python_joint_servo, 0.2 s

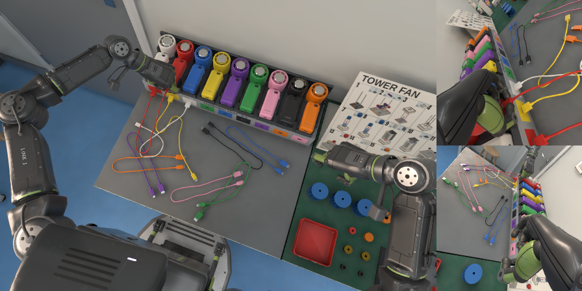R joints 85 72 -60 91 119 -92 -49, 429 -350 220, 0 0 -100, 28 96 1, 26, tips 16 19 106, 16 75 108, 6 44 74, -10 40 66, -21 39 60. L joints 94 44 -98 72 130 -62 -74, 563 189 92, 13 -6 -99, -2 100 -6, 2, tips 18 -34 107, 19 -58 107, 7 -45 63, -10 -43 56, -22 -42 51. Torso joints 333. Base. Camera 167 -133 951, 30 10 -95, 35 -94 1
right.servo_j([1.485, 1.264, -1.049, 1.585, 2.072, -1.600, -0.847])
right.gripper.move(0.026)
right.move_thumb(0.016, 0.019, 0.106)
right.move_index(0.016, 0.075, 0.108)
right.move_middle(0.006, 0.044, 0.074)
right.move_ring(-0.010, 0.040, 0.066)
right.move_little(-0.021, 0.039, 0.060)
left.servo_j([1.634, 0.769, -1.715, 1.262, 2.273, -1.087, -1.290])
left.gripper.move(0.002)
left.move_thumb(0.018, -0.034, 0.107)
left.move_index(0.019, -0.058, 0.107)
left.move_middle(0.007, -0.045, 0.063)
left.move_ring(-0.010, -0.043, 0.056)
left.move_little(-0.022, -0.042, 0.051)
torso.move(0.333)
base.move(0.000, 0.000, 0.000)

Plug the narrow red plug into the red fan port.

right.servo_j([1.480, 1.266, -1.050, 1.586, 2.072, -1.595, -0.851])
right.move_thumb(0.016, 0.018, 0.106)
right.move_middle(0.006, 0.044, 0.073)
left.servo_j([1.645, 0.753, -1.719, 1.263, 2.226, -1.096, -1.257])
left.gripper.move(0.000)
left.move_thumb(0.019, -0.048, 0.099)
left.move_index(0.021, -0.044, 0.098)
left.move_middle(0.007, -0.044, 0.063)
left.move_ring(-0.011, -0.043, 0.056)
left.move_little(-0.022, -0.042, 0.050)
torso.move(0.336)
